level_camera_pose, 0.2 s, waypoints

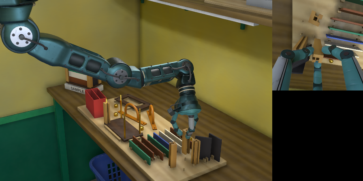R 185 682 1186, 0 100 0, -21 0 98, 22, tips 0 -18 152, 18 10 152, -17 10 152. Base. Camera 813, 0 39 92, 100 1 0
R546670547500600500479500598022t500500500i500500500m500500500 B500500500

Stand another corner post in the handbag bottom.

R546664547501600501479500598007t500507497i489493494m510495495
